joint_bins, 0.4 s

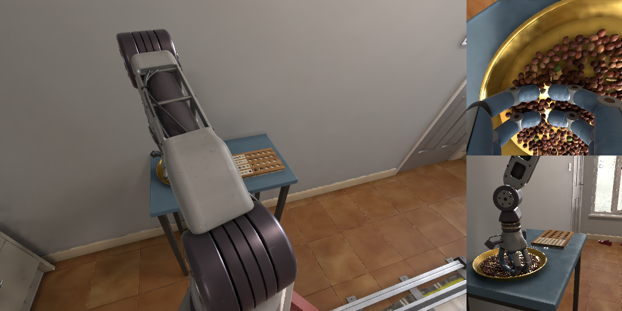R joints 41 62 91 -5 28 42, 657 -395 2, -4 -2 -100, 20 -98 1, 9, tips 18 -12 131, 18 12 131, -18 12 130, -18 -12 131. Torso joints 528. Head -69 42. Camera 172 112 707, 27 -70 -66, -93 -36 0

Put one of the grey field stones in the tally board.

128 127 129 128 128 128 25 128 129 128 128 126 128 128 127 128 128 129 128 128 128 128
